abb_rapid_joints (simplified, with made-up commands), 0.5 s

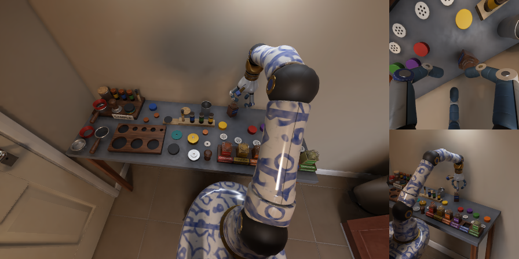R joints 5 41 5 73 -4 67 -25, 619 -18 950, 0 0 -100, 90 43 0, 44, tips 0 -30 132, 26 15 132, -26 15 133. Torso joints 504. Base. Camera 13 160 1519, 58 7 -81, 11 -99 0
MoveAbsJ [4.9,40.8,5.1,72.6,-3.7,66.7,-24.9], v10, fine, tool0;
g_MoveTo 44.1;
Set_thumb [0.0,-29.9,132.4];
Set_index [26.1,15.0,132.4];
Set_middle [-26.0,15.3,132.6];
Set_torso [504.3];
Set_base [0.0,0.0,0.0];

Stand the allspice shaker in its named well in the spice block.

MoveAbsJ [1.6,47.6,5.7,63.4,-4.3,69.0,-23.6], v100, fine, tool0;
g_MoveTo 44.0;
Set_thumb [0.0,-29.7,132.4];
Set_index [26.4,15.1,132.0];
Set_middle [-26.7,14.7,132.2];
Set_base [-0.2,0.0,0.0];
